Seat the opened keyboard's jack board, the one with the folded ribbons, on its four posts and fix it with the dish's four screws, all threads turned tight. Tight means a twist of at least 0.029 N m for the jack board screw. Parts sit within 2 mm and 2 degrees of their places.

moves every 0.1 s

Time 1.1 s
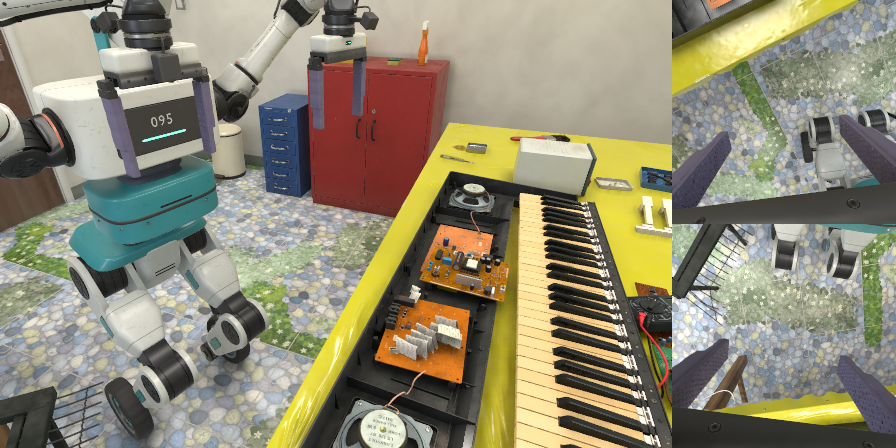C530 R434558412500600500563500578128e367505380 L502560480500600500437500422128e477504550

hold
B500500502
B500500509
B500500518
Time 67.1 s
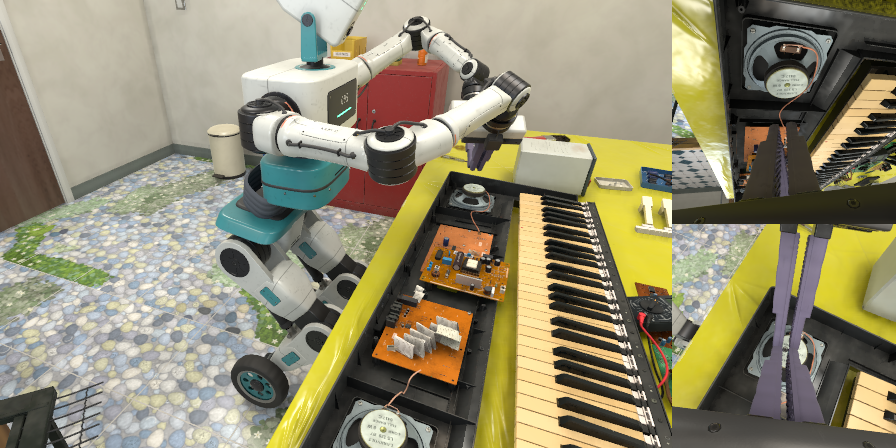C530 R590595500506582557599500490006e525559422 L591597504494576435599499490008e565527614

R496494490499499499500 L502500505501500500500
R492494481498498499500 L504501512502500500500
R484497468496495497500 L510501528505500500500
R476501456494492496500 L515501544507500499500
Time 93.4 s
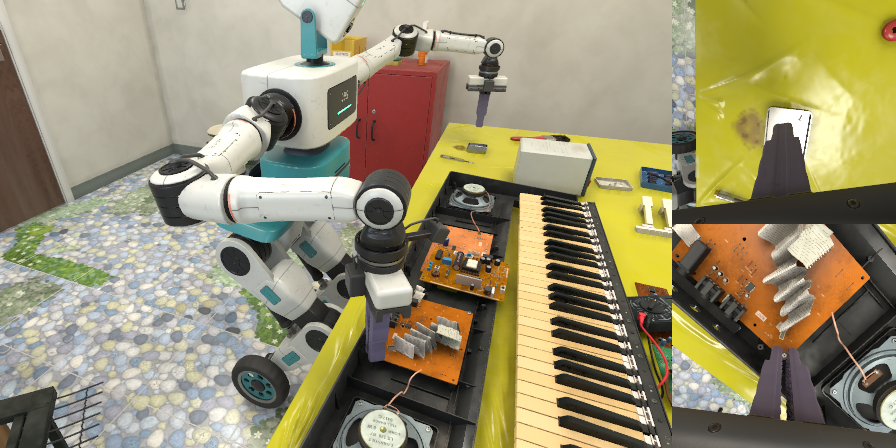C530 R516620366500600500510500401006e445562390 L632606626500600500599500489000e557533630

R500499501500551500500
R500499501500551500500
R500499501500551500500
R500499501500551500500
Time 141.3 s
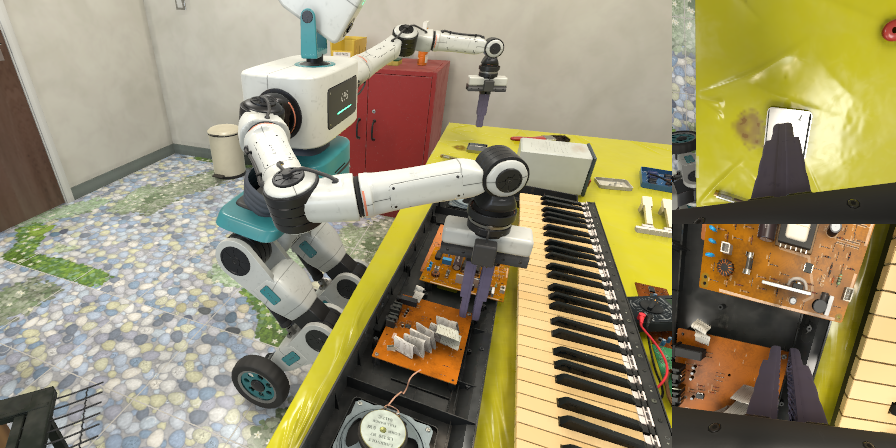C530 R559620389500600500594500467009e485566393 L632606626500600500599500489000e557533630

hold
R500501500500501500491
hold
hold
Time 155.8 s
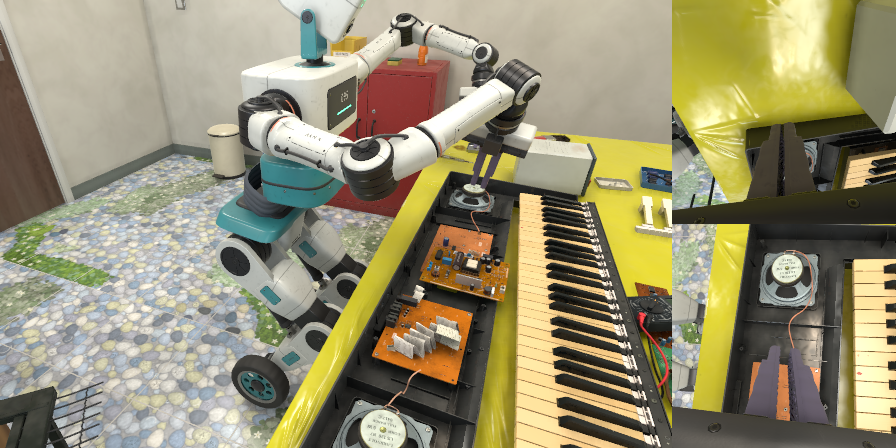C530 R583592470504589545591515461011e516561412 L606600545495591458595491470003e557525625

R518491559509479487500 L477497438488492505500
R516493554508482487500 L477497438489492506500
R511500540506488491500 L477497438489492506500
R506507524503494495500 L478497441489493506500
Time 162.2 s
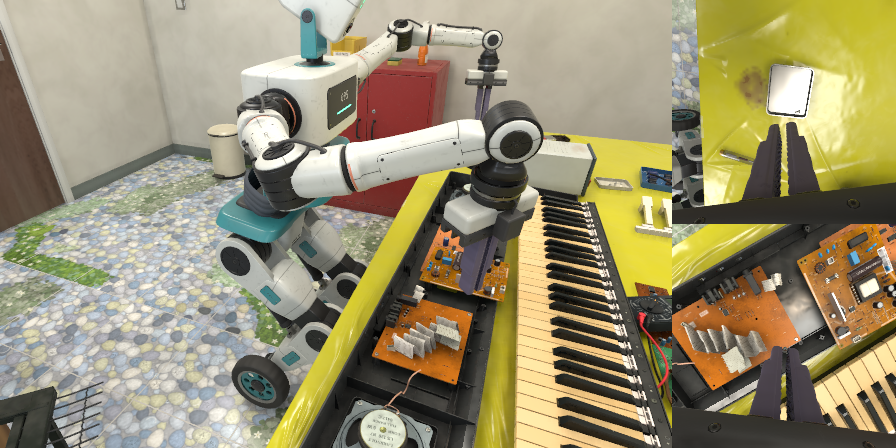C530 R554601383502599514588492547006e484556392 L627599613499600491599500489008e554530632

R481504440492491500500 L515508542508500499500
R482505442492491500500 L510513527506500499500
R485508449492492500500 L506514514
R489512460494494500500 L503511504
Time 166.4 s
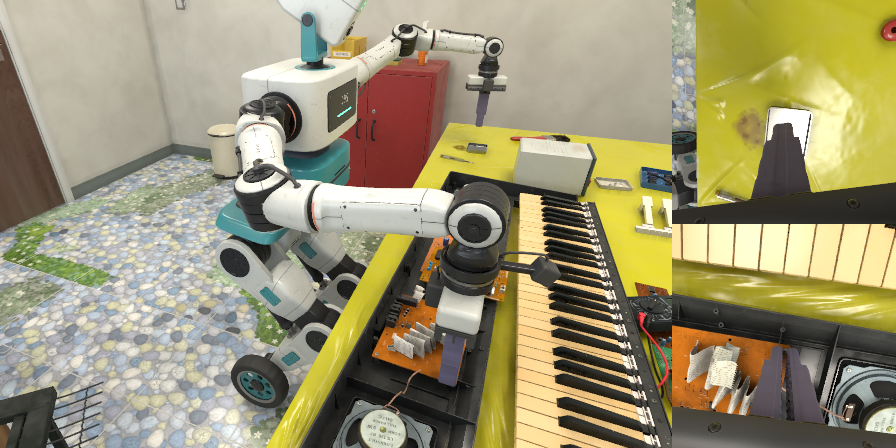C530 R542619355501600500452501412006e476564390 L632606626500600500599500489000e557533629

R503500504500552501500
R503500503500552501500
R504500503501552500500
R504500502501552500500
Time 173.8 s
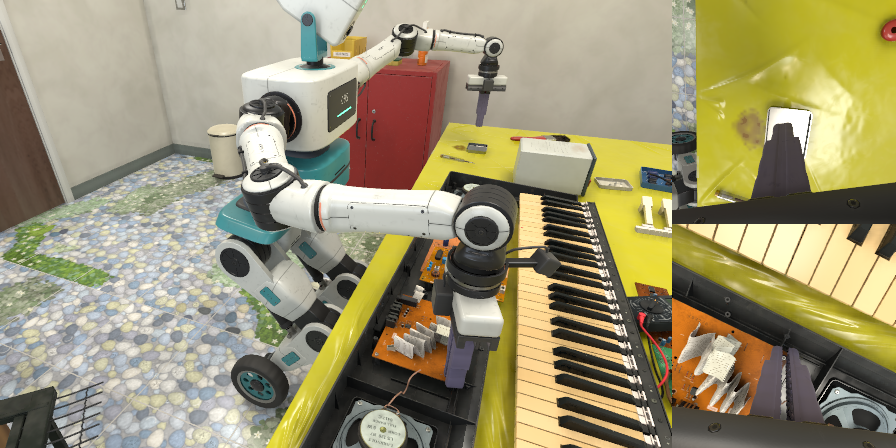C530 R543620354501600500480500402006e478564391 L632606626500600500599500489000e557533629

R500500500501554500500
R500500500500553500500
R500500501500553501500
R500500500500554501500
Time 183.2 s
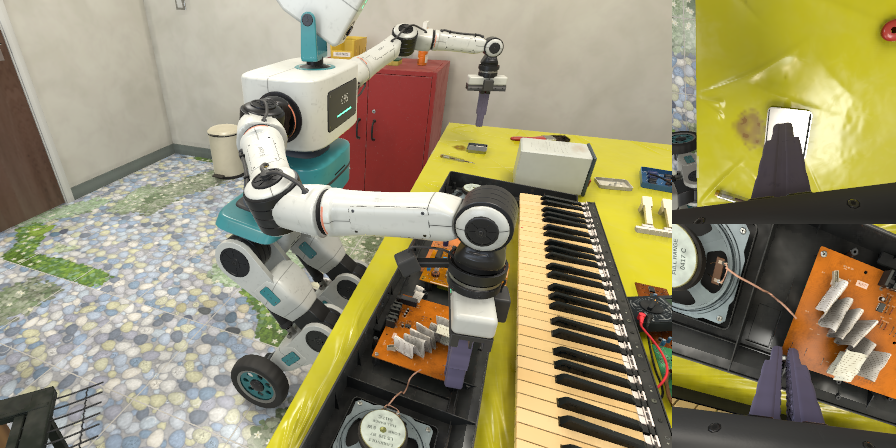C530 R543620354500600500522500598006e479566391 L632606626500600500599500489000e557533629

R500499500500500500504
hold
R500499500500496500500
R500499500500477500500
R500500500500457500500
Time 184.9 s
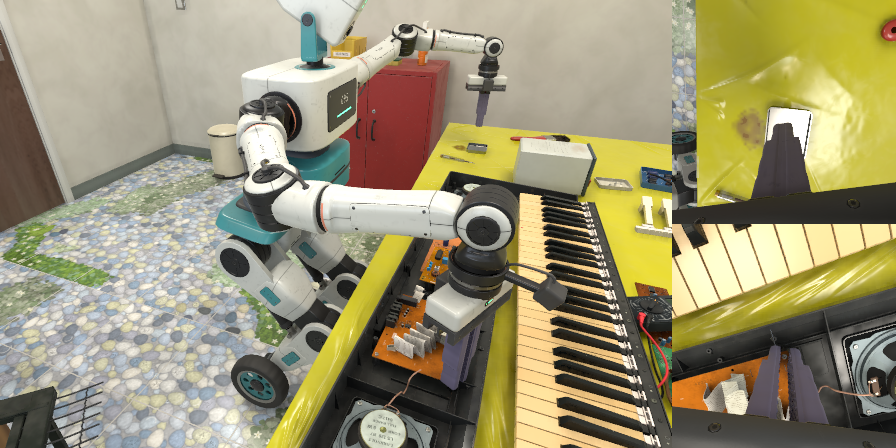C530 R543620354500600500432500427010e478564391 L632606626500600500599500489000e557533629

R500500500500447500500
R500500500500446500500
R500500500500446500500
R500500500500446500500
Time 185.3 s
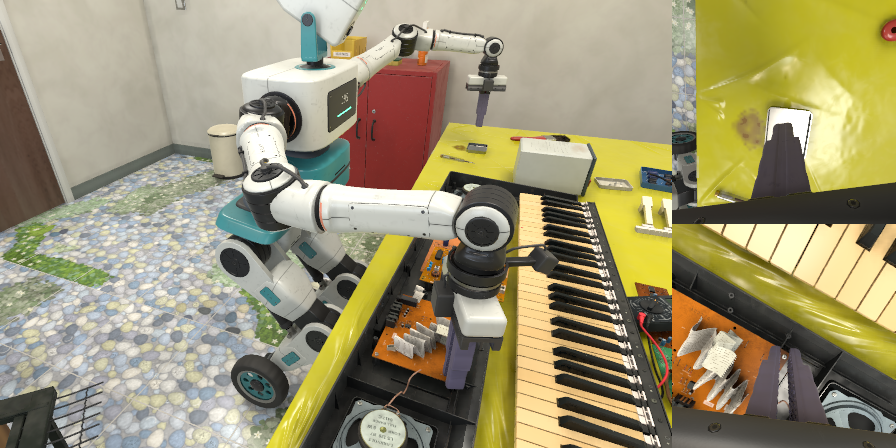C530 R543620354500600500507500400010e478564391 L632606626500600500599500489000e557533629

R501500500500446500500
R500500500500447500500
R500500500500447500500
R500500500500446500500
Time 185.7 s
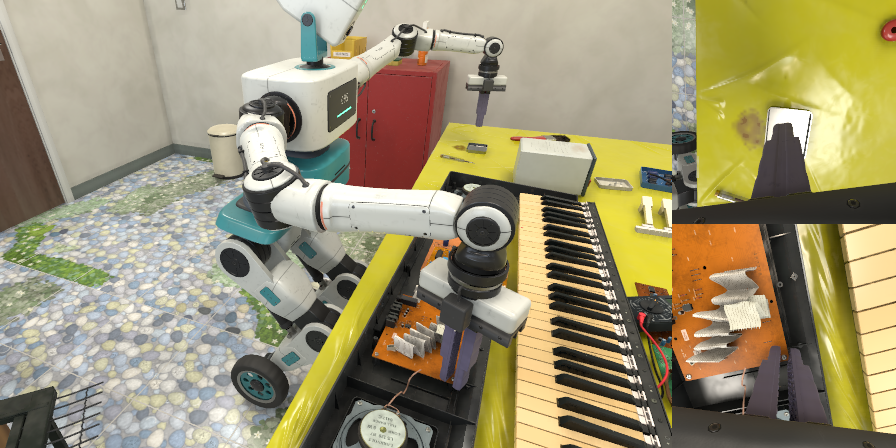C530 R543620354500600500571500429010e479563391 L632606626500600500599500489000e557533629

R500500500500446500500
R500500500500446500500
R499500500500446500500
R500500500500447500500
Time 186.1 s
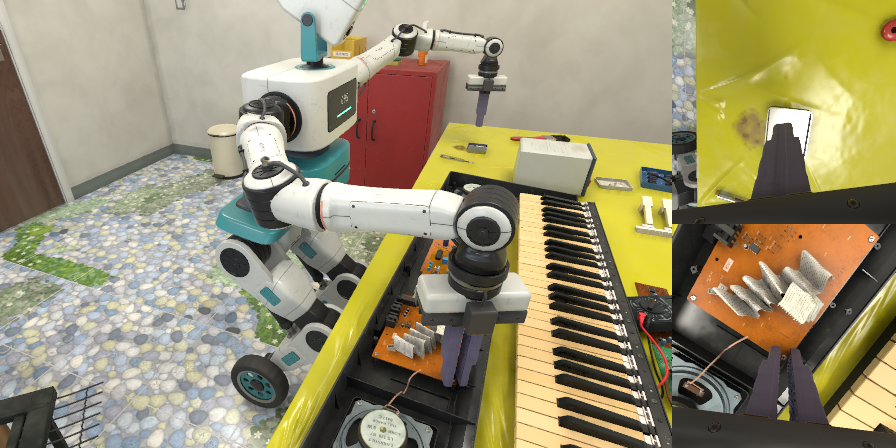C530 R543620354500600500599500514010e478563391 L632606626500600500599500489000e557533629

R500500500500447500500
R500500500500450500500
R500501500500469500500
R500502500500489500500
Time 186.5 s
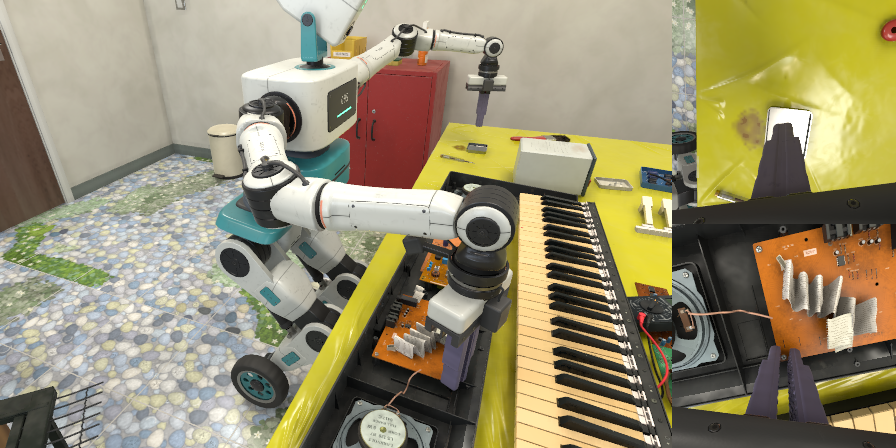C530 R543620354500600500570500571010e478563391 L632606626500600500599500489000e557533629

hold
hold
R500501500500501500490
hold
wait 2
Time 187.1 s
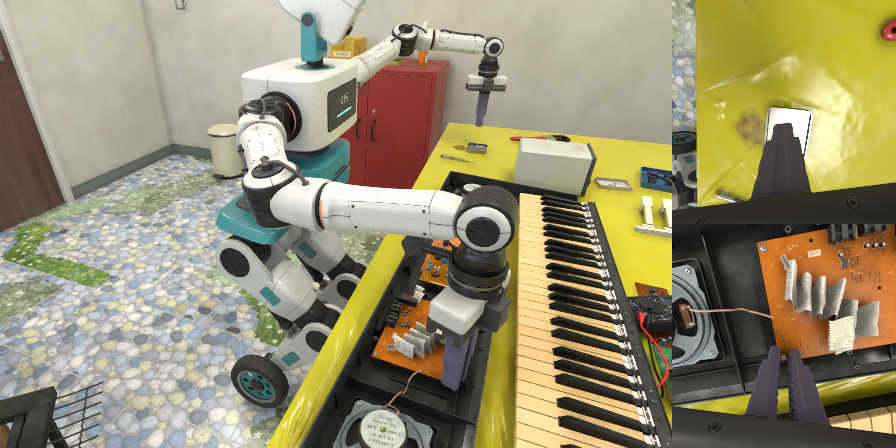C530 R543620354500600500568500574010e478563391 L632606626500600500599500489000e557533629

hold
hold
R500501500500503500500
R500501500500522500500e497497500
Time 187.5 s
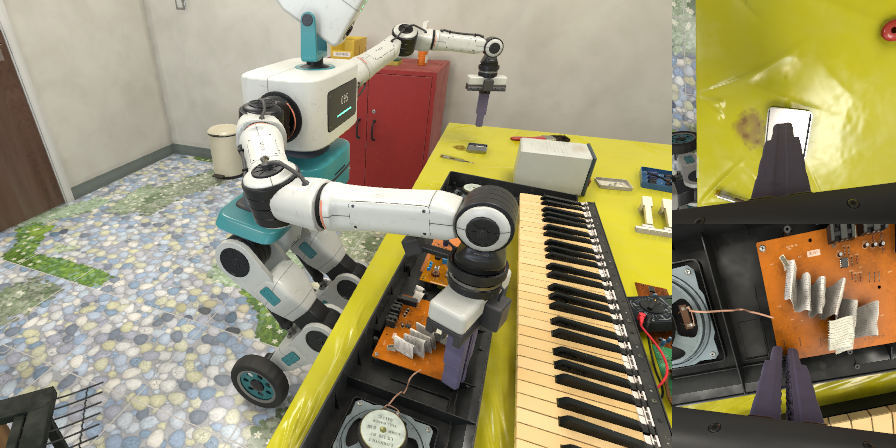C530 R543620354500600500568500573006e478563391 L632606626500600500599500489000e557533629

R500501500500543500500
R500501500501553500500
R500501500501554500500
R500501500500554500500
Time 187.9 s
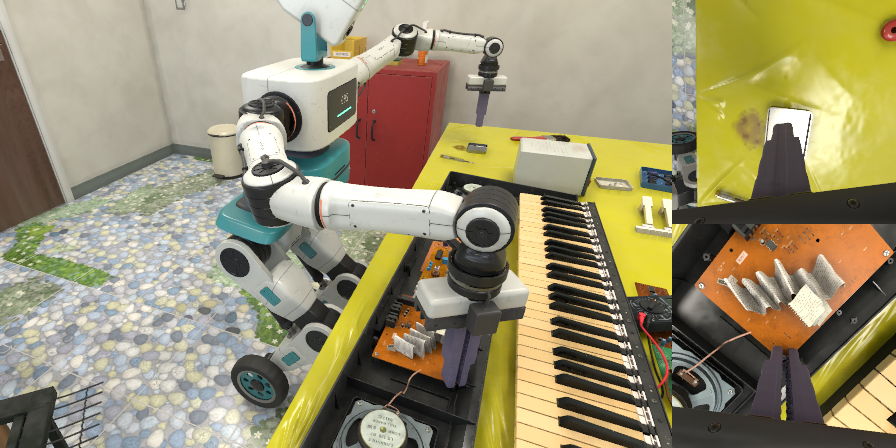C530 R543620354500600501600500508006e478562391 L632606626500600500599500489000e557533629

R500501500500554500500
R500501500500554500500
R500501500500554500500
R500501500500554500500
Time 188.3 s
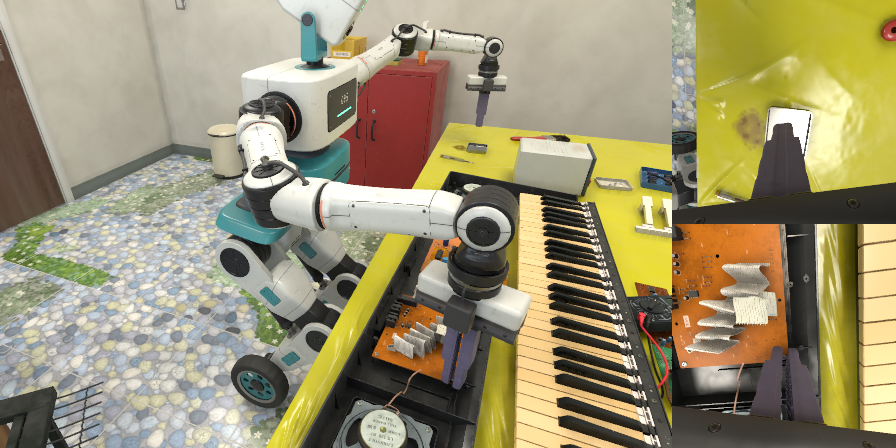C530 R543620354500600500580500440006e478563391 L632606626500600500599500489000e557533629

R500501500500554500500
R500501500500554500500
R500501500500553500500
R500501500500553500500
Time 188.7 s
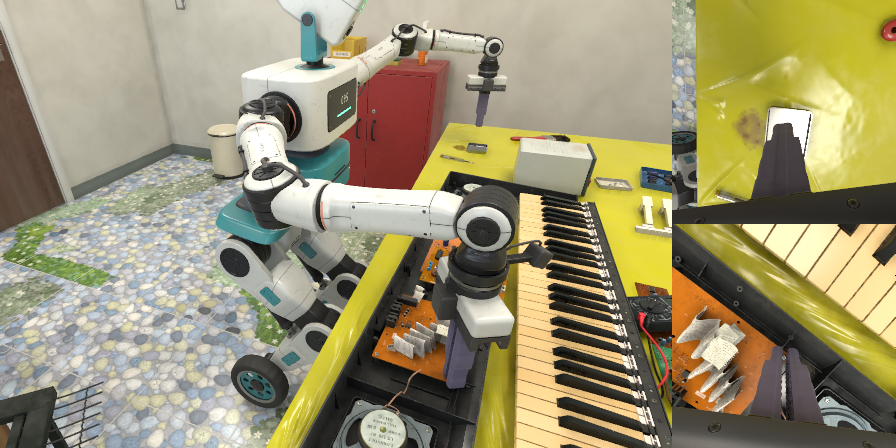C530 R543620354500600500500500400006e479563391 L632606626500600500599500489000e557533629

R500501500500554500500
R500501500500554500500
R500501500500554500500
R500501500500554500500
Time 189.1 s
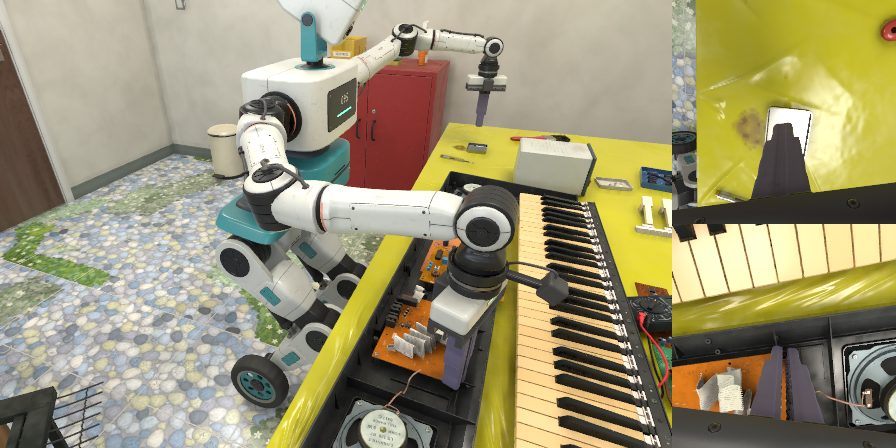C530 R543620354500600500427500432006e479564391 L632606626500600500599500489000e557533629

R500501500500554500500
R500501500501554500500
R500501500500554500500
R500501500500554500500
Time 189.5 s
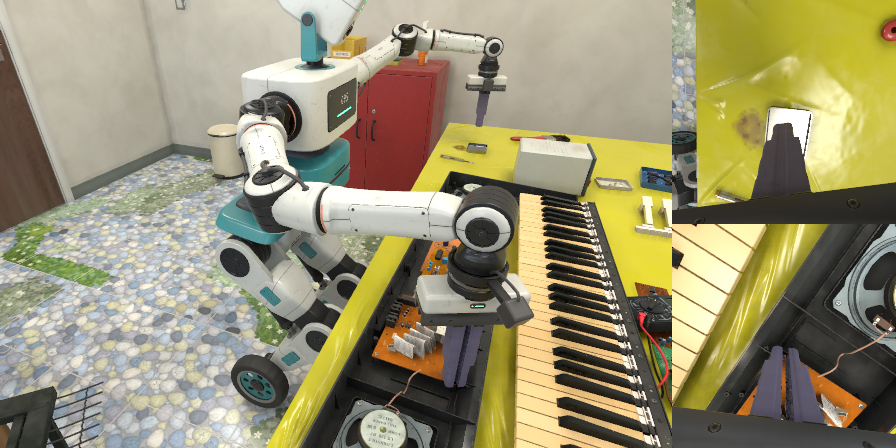C530 R543620354500600500400500507006e479565391 L632606626500600500599500489000e557533629

R500501500500554500500e498499500
R500501500500554500500
R500501500501554500500
R500501500501554500500
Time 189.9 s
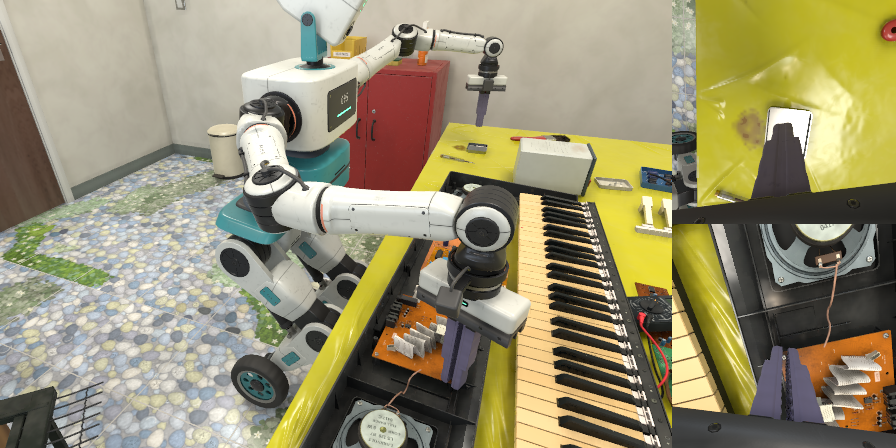C530 R543620354500600500437500578006e479565391 L632606626500600500599500489000e557533629

R500501500500554500500
R500501500500554500500
R500501500500550500500
R500501500500531500500
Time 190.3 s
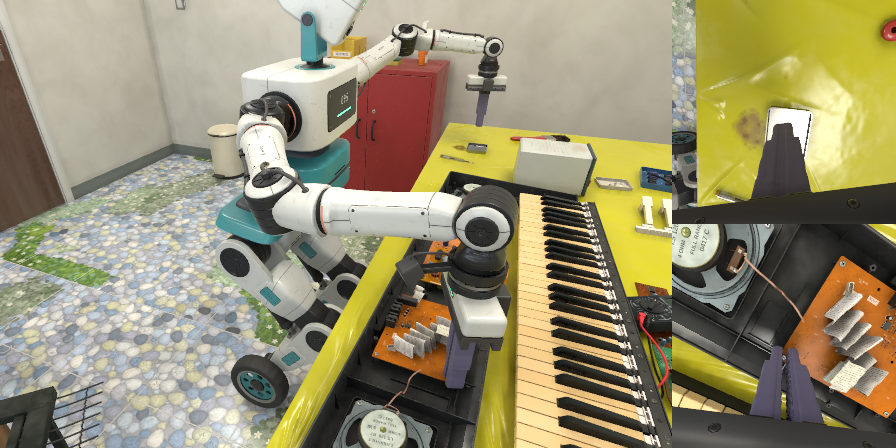C530 R543620354500600500504500600006e479565391 L632606626500600500599500489000e557533629

R500501500500511500500
hold
hold
R500500500500500500510
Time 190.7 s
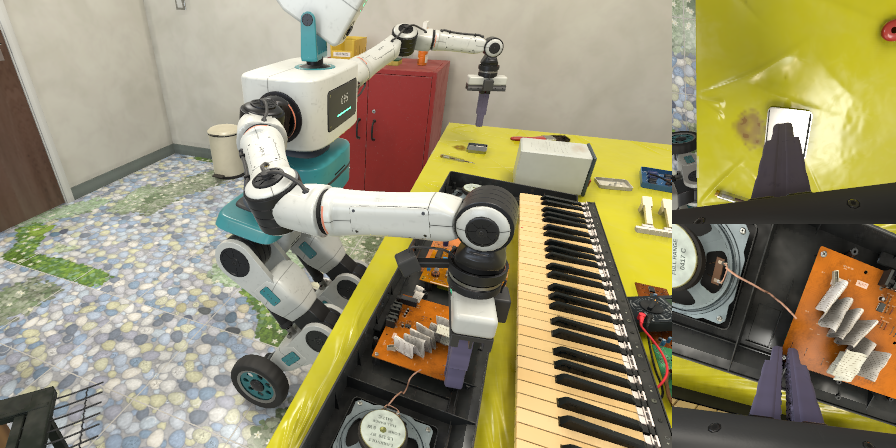C530 R543620354500600500522500598006e479566391 L632606626500600500599500489000e557533629

R500499500500500500504
hold
R500499500500496500500
R500500500500477500500
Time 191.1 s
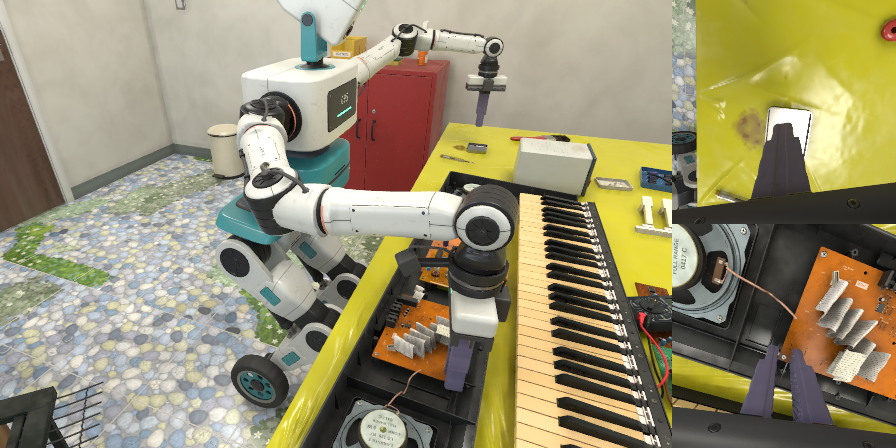C530 R543620354500600500520500598011e479565391 L632606626500600500599500489000e557533629

R500500500500456500500
R500500500500447499500
R500500500500447499500
R500500500500447500500
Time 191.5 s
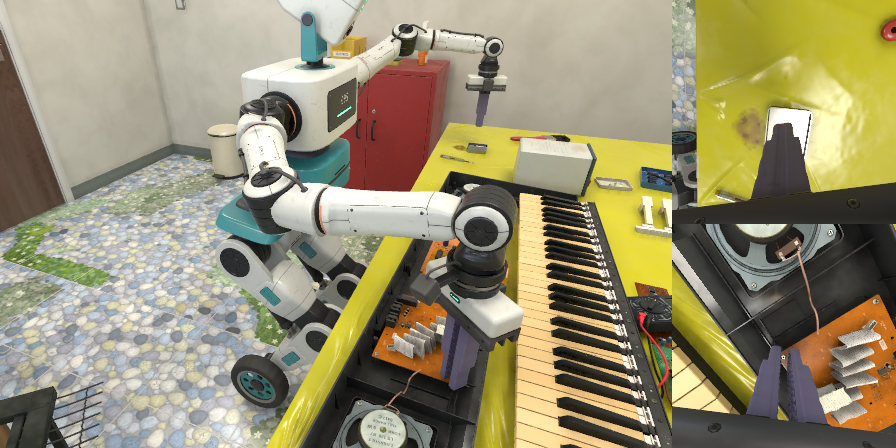C530 R543620354501600500449500586009e478565391 L632606626500600500599500489000e557533629

R500500500500446500500
R500500500500446500500
R500500500499446500500
R501500500499446499500
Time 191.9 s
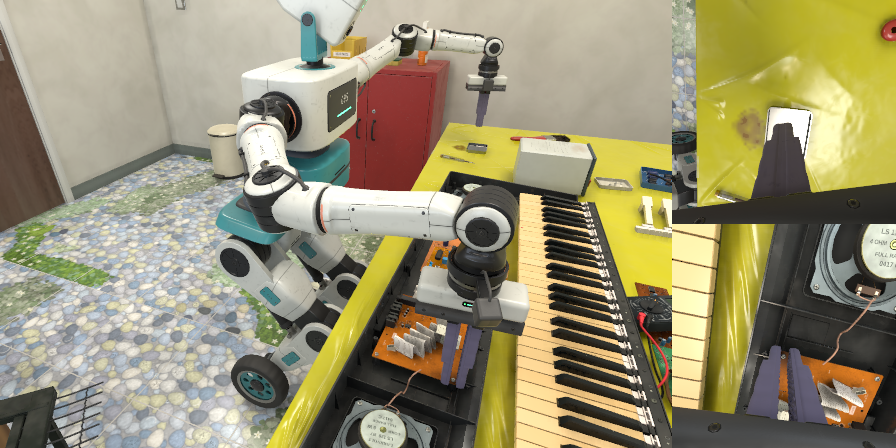C530 R543620354500600500402500521009e479565391 L632606626500600500599500489000e557533629

R500500500500446499500
R500500500500447500500
R500500500500447500500
R500500500500446500500
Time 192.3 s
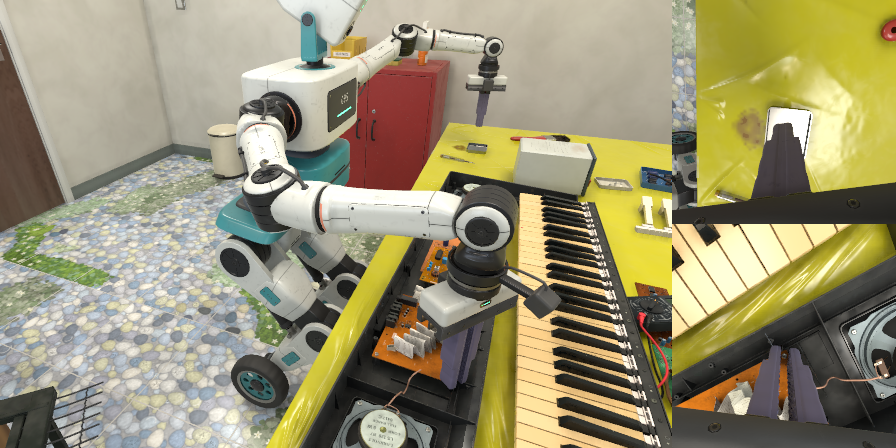C530 R543620354500600501418500443009e479564391 L632606626500600500599500489000e557533629

R500500499500446500500
R501500500500446500500
R501500500500446499500
R500500500500447499500
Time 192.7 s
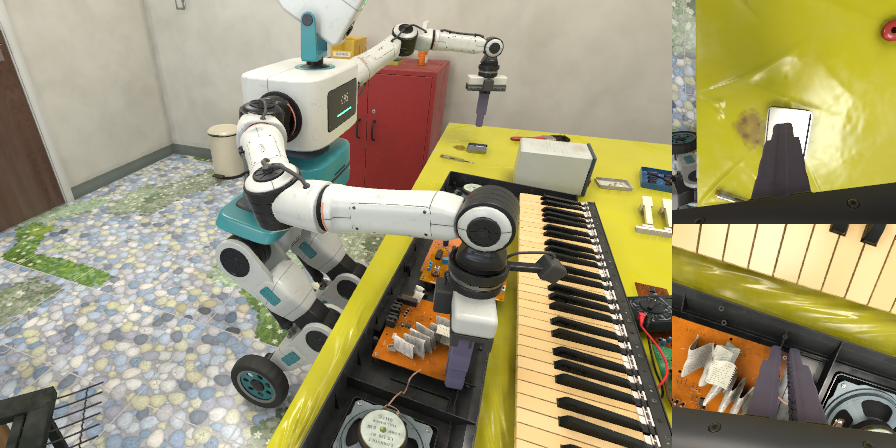C530 R543620354500600501476501403009e479564391 L632606626500600500599500489000e557533629

R499500500500447500500
R500500500500446500500
R500499500500446500500
R500500500500446500500
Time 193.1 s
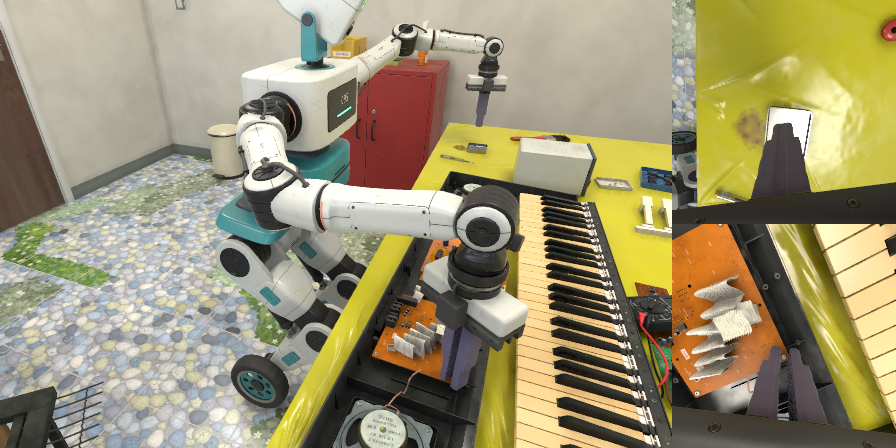C530 R543620354500600501563500422009e479563391 L632606626500600500599500489000e557533629

R500500500500446500500
R500500500500447499500
R500500500500447499500
R499501500500446500500
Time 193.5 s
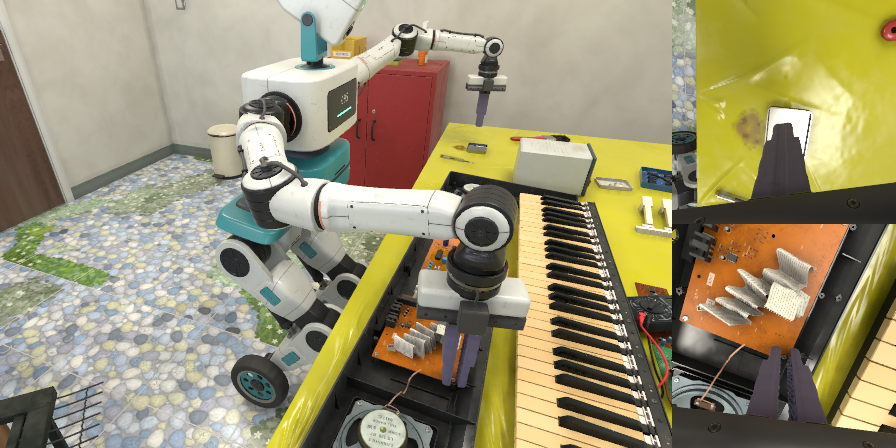C530 R543620354501600501600499493009e478563391 L632606626500600500599500489000e557533629

R500500500499446500500
R500500500499446500500
R500500500500450500500
R500501500500469500500
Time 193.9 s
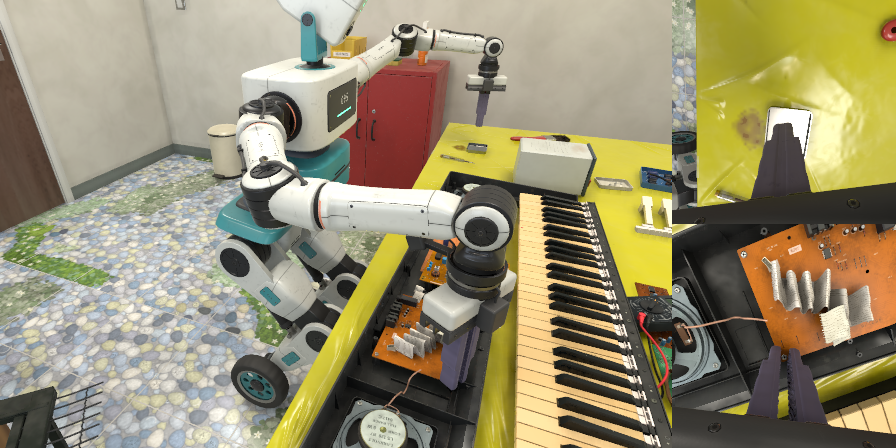C530 R543620354500600500574499567009e478563391 L632606626500600500599500489000e557533629

R500502500
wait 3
R500502500500500500491
hold
hold
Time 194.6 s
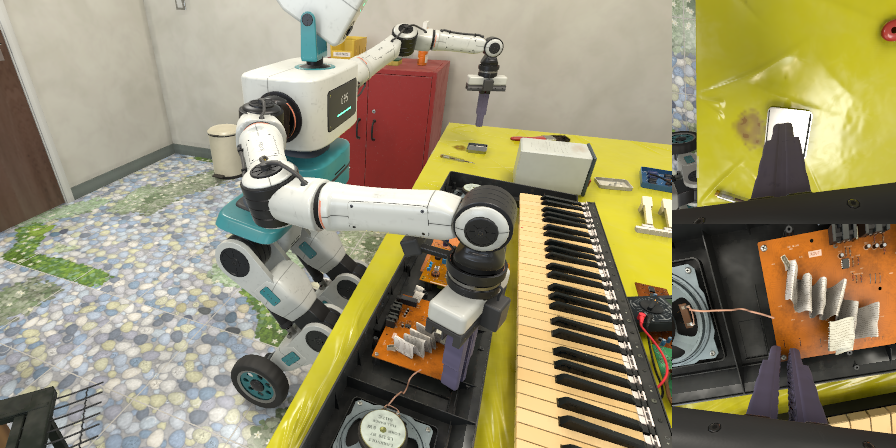C530 R543620354501600500567500574009e478563391 L632606626500600500599500489000e557533629

hold
hold
hold
R500502500500512500500
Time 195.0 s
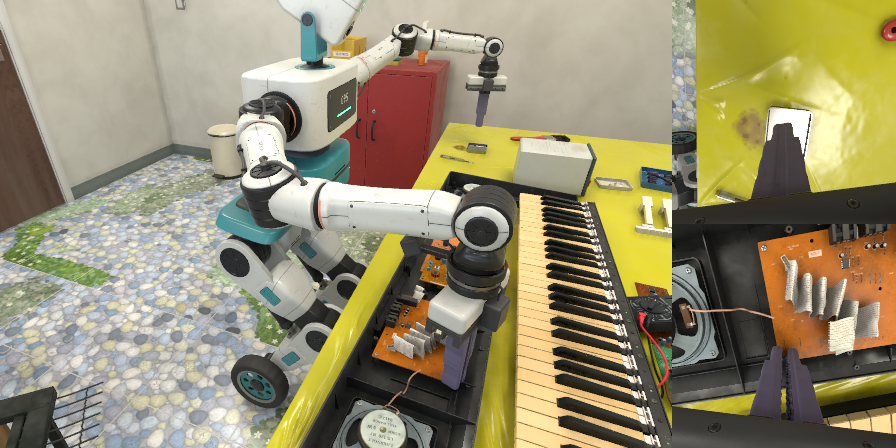C530 R543620354500600500569500572006e478563391 L632606626500600500599500489000e557533629

R500502500501534500500e499498500
R500502500501548500500
R500502500500553500500
R500502500500553500500
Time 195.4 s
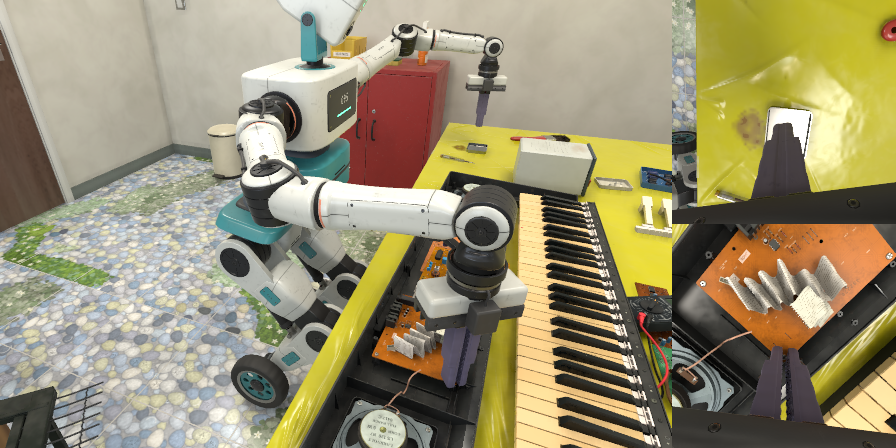C530 R543620354500600500598500520006e478562390 L632606626500600500599500489000e557533629

R500502500501553500500
R500502500501554500500
R500502500500553500500
R500502500500553500500
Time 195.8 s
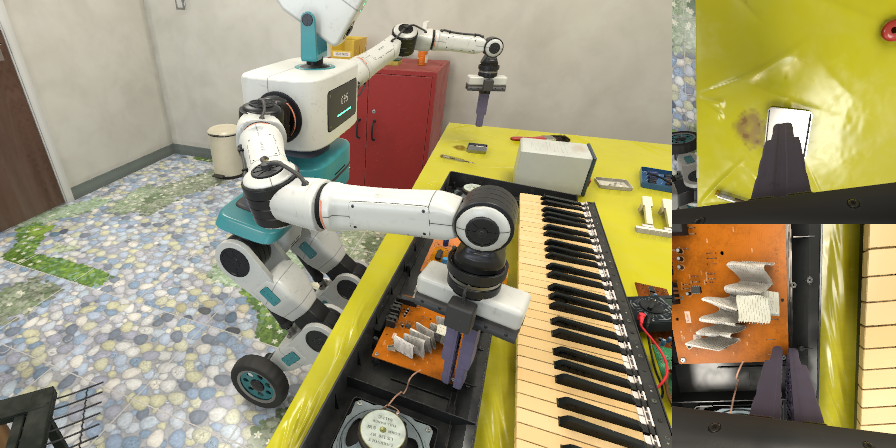C530 R543620354500600500577500436006e478563391 L632606626500600500599500489000e557533629

R500502500501553500500
R500502500501553500500
R500502500500553500500
R500502500500552500500
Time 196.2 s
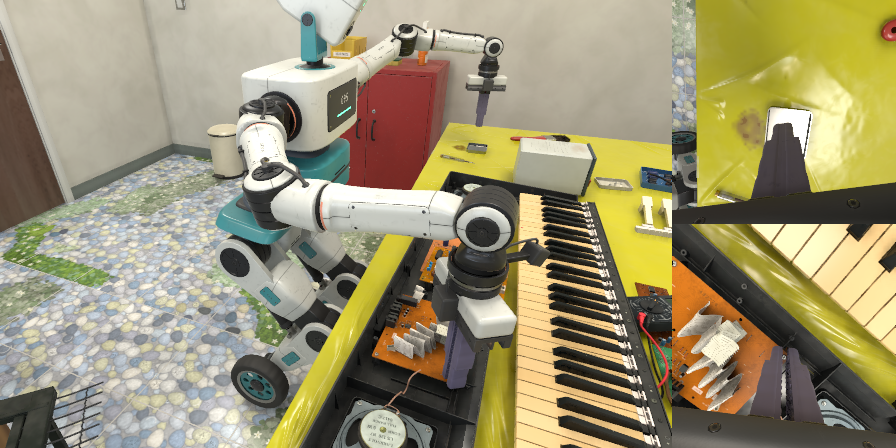C530 R543620354500600500507500400006e479563391 L632606626500600500599500489000e557533629

R500502500500552500500
R500502500500553500500
R500502500500553500500
R500502500501552500500
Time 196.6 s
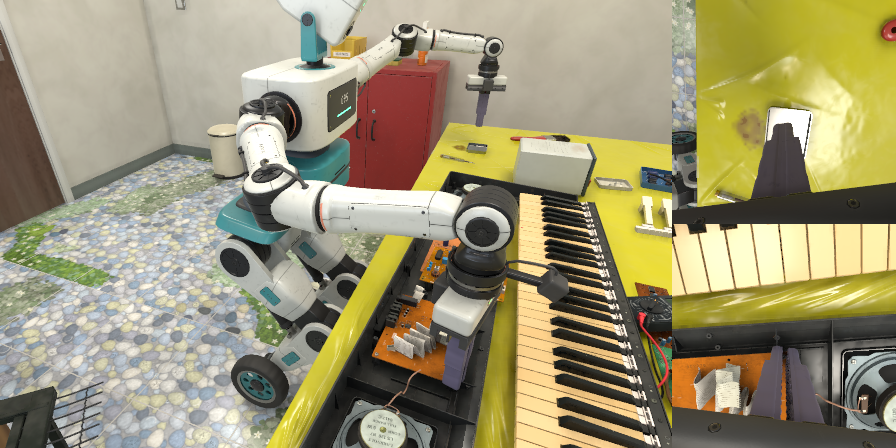C530 R543620354500600500433500426006e479564391 L632606626500600500599500489000e557533629

R500502500500552500500
R500502501500541500500
R500502501500519500500
hold
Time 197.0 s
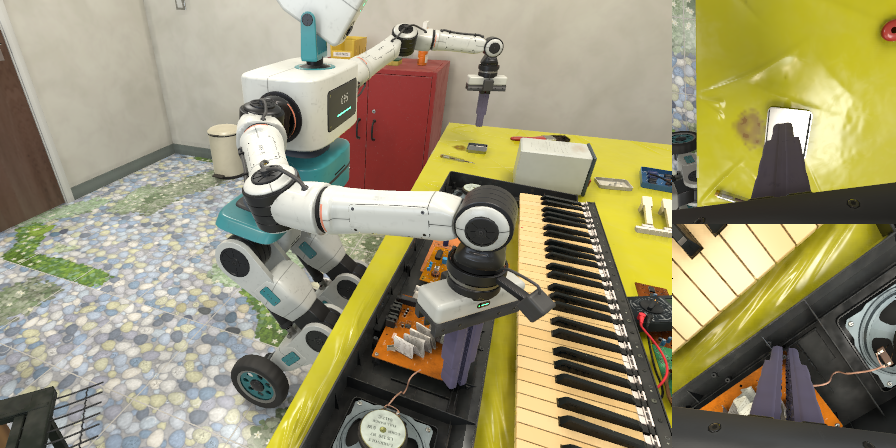C530 R543620354500600500407500464006e478564391 L632606626500600500599500489000e557533629

hold
R500502501501518500500
R500502501501535500500e499499500
R500502501501541500500
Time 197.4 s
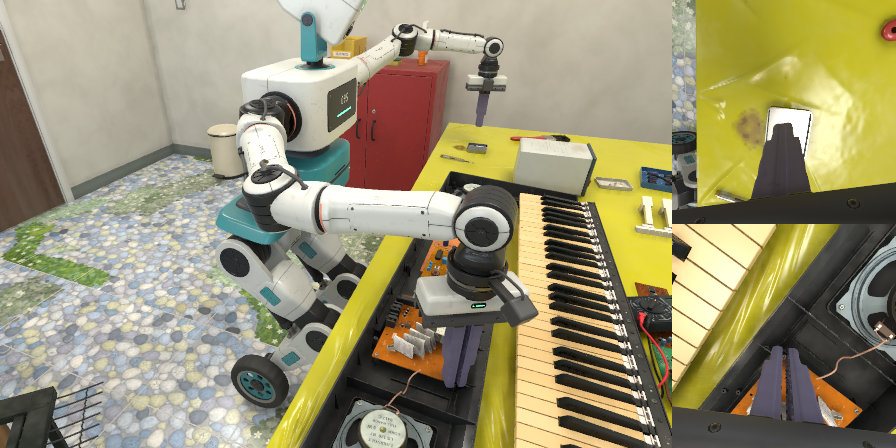C530 R543620354500600500400500498006e478564391 L632606626500600500599500489000e557533629

R500502501500542500500
R500502501500542500500
R500502501501541500500
R500502501501541500500
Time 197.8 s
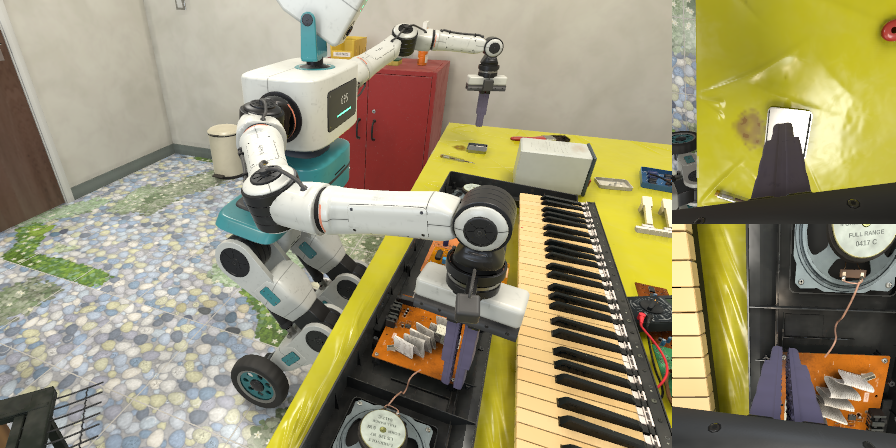C530 R543620354501600500418501557006e478565391 L632606626500600500599500489000e557533629

R500502501501539501500
R500502501501524500500
R500502501500508500500
hold
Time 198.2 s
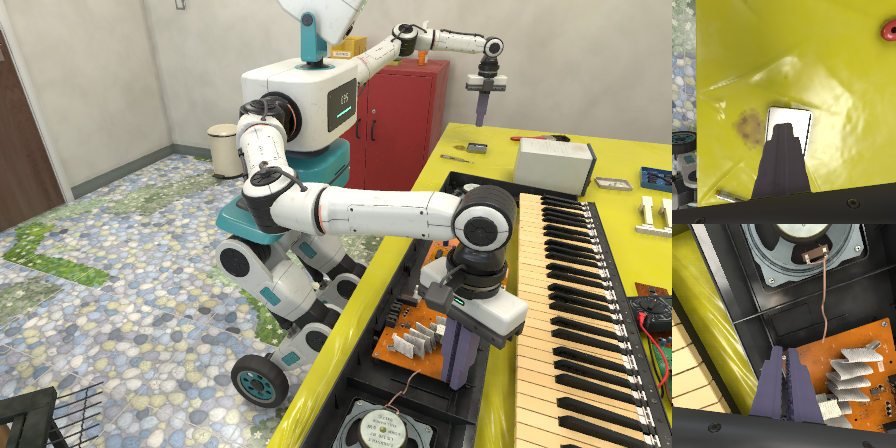C530 R543620354501600500439501579006e478565391 L632606626500600500599500489000e557533629

hold
R500502501501516500500
R500502501501532500500
R501502501501538500500
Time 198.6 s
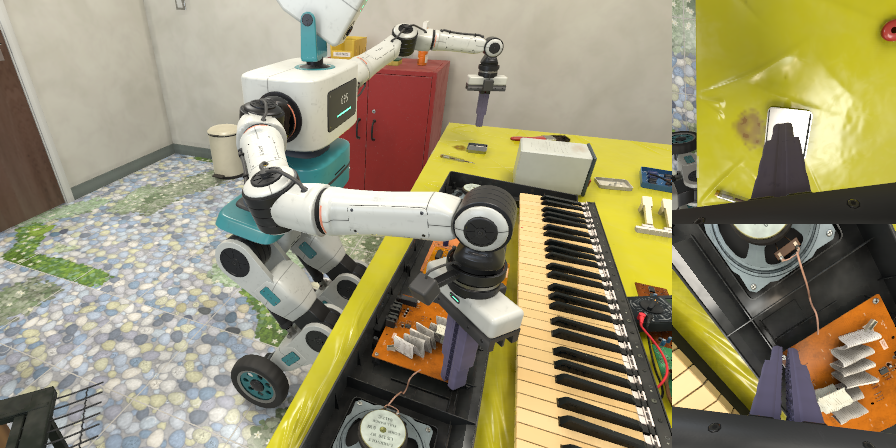C530 R543620354500600500466500594006e478565391 L632606626500600500599500489000e557533629

R501502501501538500500
R500502500501538500500
R500502500500536500500
R500502500500522500500
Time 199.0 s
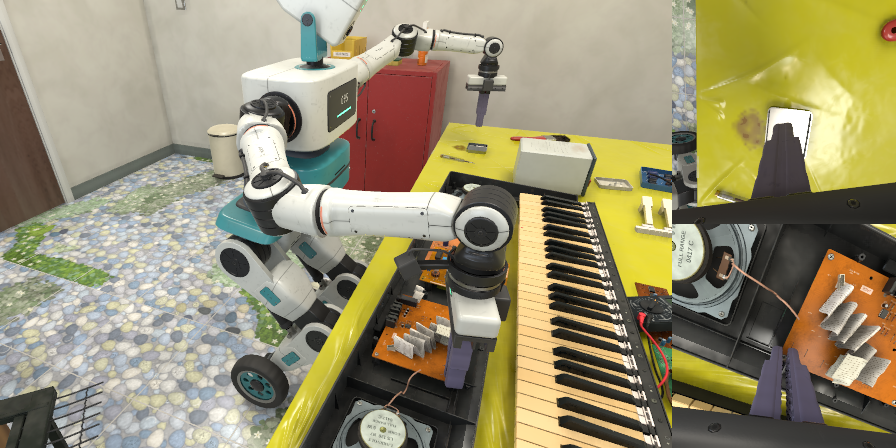C530 R543620354500600500519500598006e479566391 L632606626500600500599500489000e557533629

hold
R500502500500501500500
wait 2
R500500500500500500500
hold
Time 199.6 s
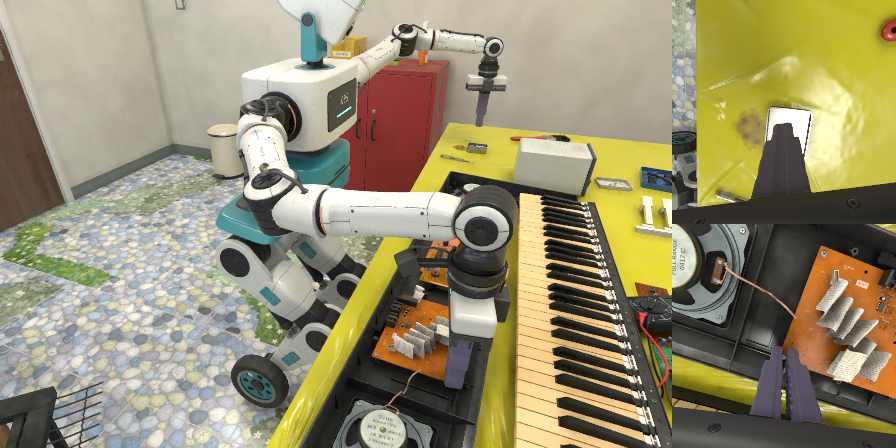C530 R543620354500600500522500598006e479566391 L632606626500600500599500489000e557533629

hold
hold
R500501500500500500510 L500505495500502500500
R500501500501500500505 L501510490500506500500
L501516483500510500500
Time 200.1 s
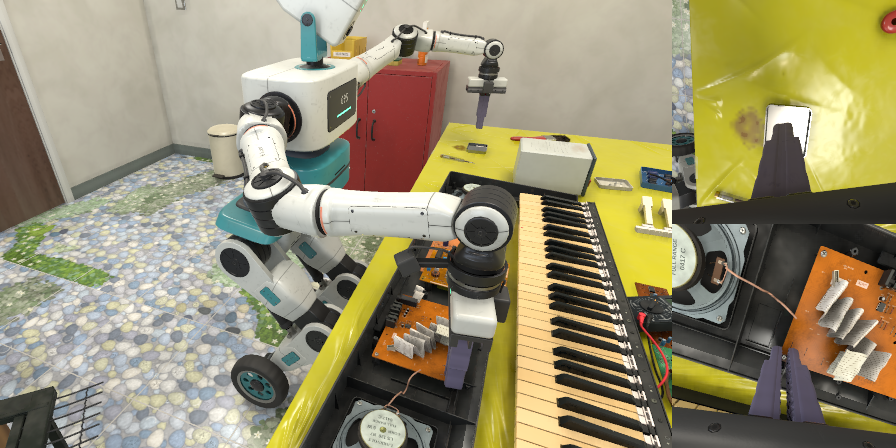C530 R543620354500600500522500598007e479566391 L632607625500600500599500487000e557533629

R501501501500499500500 L502521477500512500500
L502524475500513500500
L502523475500513500500
R500500500 L502517480500511500500
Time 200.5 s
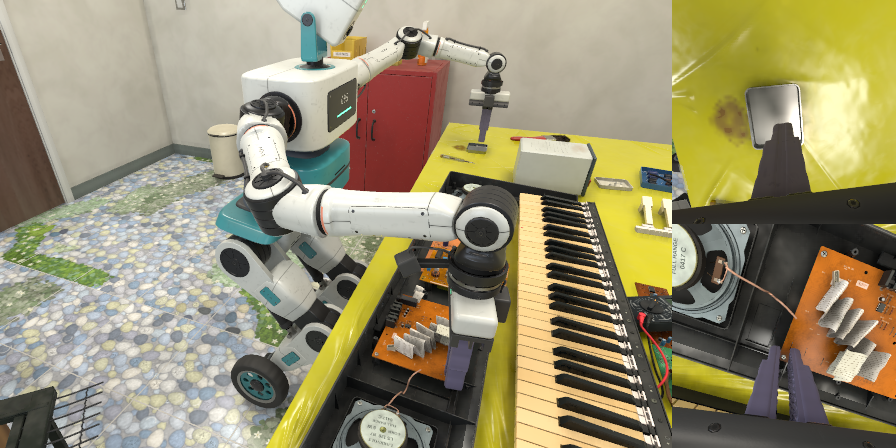C530 R543620354500600500522500598011e479566391 L633618614500600500594500466000e561535626

L501511487500507500500
L500506494499503499500
L500502498499501499500
L500500500
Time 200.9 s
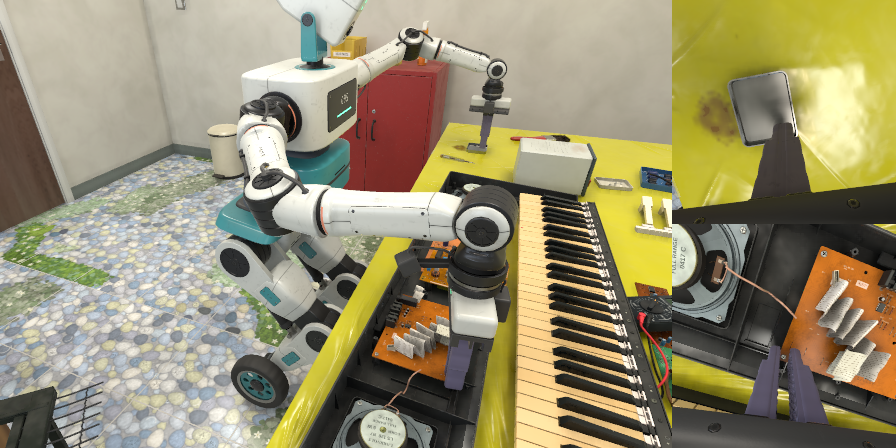C530 R543620354500600500521500598011e479566391 L633621610500600500592500460000e561536626

hold
hold
L500502500
L500505500500500501500
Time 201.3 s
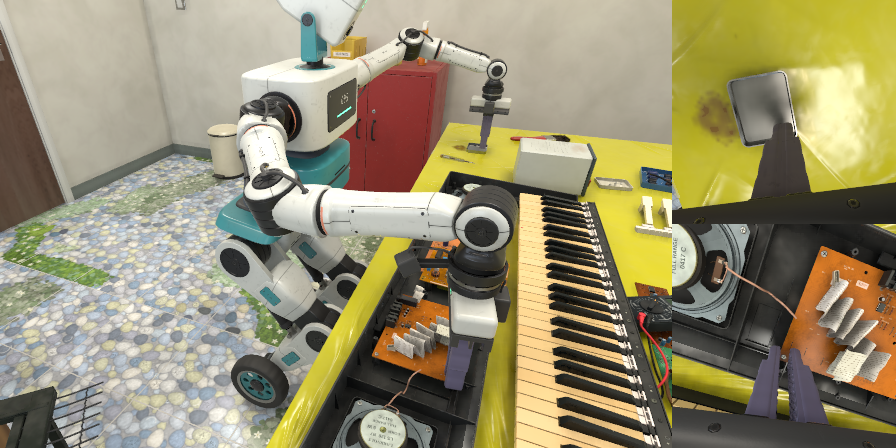C530 R543620354500600500521500598011e479566391 L633621610500600500592500460000e561536626

L501506500
L501506500
L501504500
L500503500
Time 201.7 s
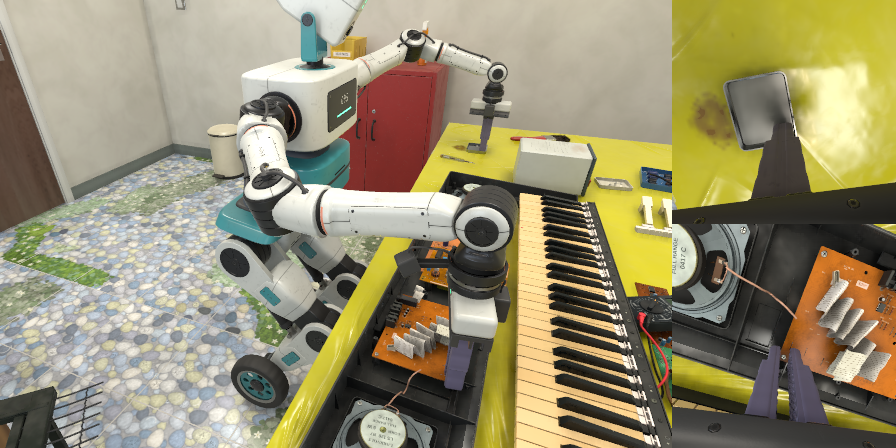C530 R543620354500600500521500598011e479566391 L633624610500600500592500460000e563537625

L500502500
L500502500
hold
L500501500
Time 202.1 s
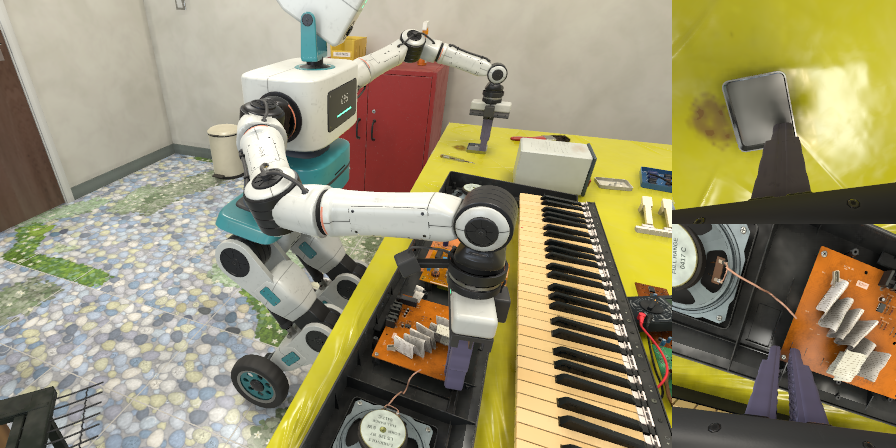C530 R543620354500600500521500598011e479566391 L633624610500600500592500460000e563537625

hold
hold
hold
hold
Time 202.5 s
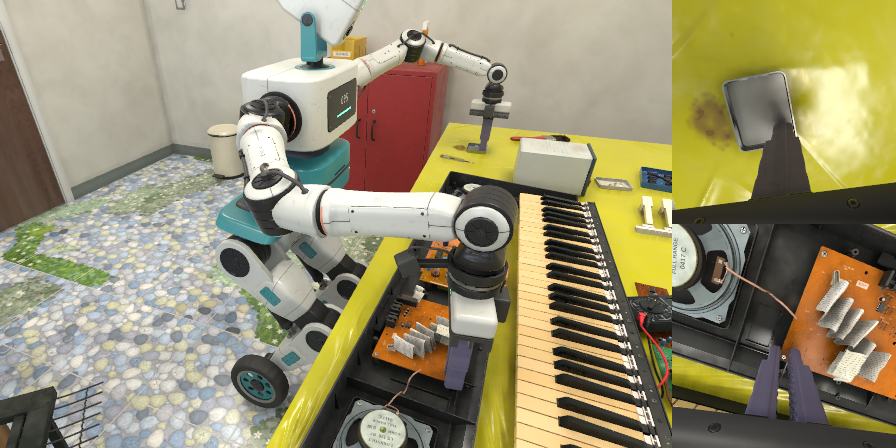C530 R543620354500600500521500598011e479566391 L633624610500600500592500460000e563537625

hold
L500501501
L500501503
L500501504
